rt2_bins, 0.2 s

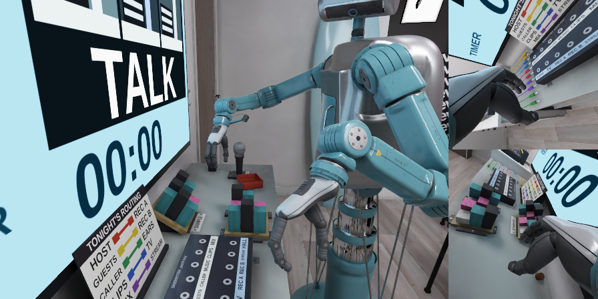R 494 -25 148, -12 5 -99, 44 90 -1, 58, tips 15 10 124, 21 84 125, 4 83 125. L 266 541 165, -14 32 -94, -92 -40 0, 58, tips 15 -10 124, 21 -83 125, 4 -84 125. Base. Camera 344 987 482, 13 -95 -27, -99 -13 -1

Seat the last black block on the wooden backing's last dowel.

0 140 99 128 131 132 99 102 128 128 128 128 128 128 128 128 128 128 128 128 128 128 128 100 128 128 128 128 128 128 128 128 128 128 128 128
